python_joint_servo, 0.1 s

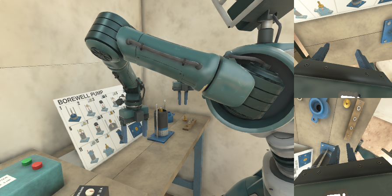R joints 90 70 -85 120 -89 94 -73, 386 -300 156, 1 -1 -100, -84 -54 0, 22. L joints 115 22 -128 103 -71 59 45, 439 94 100, 1 -1 -100, -39 -92 0, 82. Torso joints 324. Base. Camera 37 639 410, 52 -83 -22, -85 -52 -3
right.servo_j([1.572, 1.218, -1.484, 2.089, -1.546, 1.649, -1.273])
right.gripper.move(0.022)
left.servo_j([2.015, 0.385, -2.230, 1.800, -1.234, 1.033, 0.789])
left.gripper.move(0.082)
torso.move(0.324)
base.move(0.000, 0.000, 0.000)

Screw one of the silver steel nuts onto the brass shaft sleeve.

right.servo_j([1.479, 1.329, -1.525, 2.106, -1.632, 1.548, -1.366])
left.servo_j([2.014, 0.384, -2.230, 1.799, -1.234, 1.033, 0.790])
